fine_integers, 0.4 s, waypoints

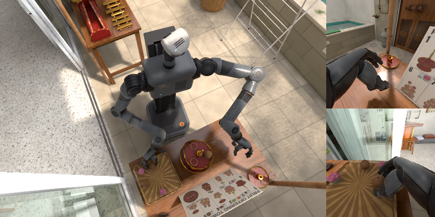R 501 -266 42, 65 1 -76, 2 -100 1, 46, tips 16 15 123, 26 77 125, 6 78 124, -13 40 67. L 613 309 163, 53 -21 -82, -36 -93 0, 57, tips 17 -10 124, 27 -83 125, 6 -83 125, -13 -40 66. Base. Camera 616 -182 1335, -36 8 -93, 29 96 -3
50124,-26590,4211,-29411,-390,-10961,4607,1639,1519,12343,2632,7744,12469,560,7808,12436,-1311,4031,6656,61251,30874,16343,28473,-5381,8951,5682,1661,-989,12369,2688,-8334,12468,560,-8309,12485,-1311,-4019,6641,0,0,0

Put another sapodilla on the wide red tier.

50279,-26642,3601,-29397,-388,-10970,3679,1695,2104,12297,2604,7203,12424,560,7306,12338,-1312,4031,6561,61245,30852,16315,28470,-5384,8947,5692,1674,-1062,12367,2720,-8261,12470,560,-8235,12485,-1315,-4018,6652,-2,0,2
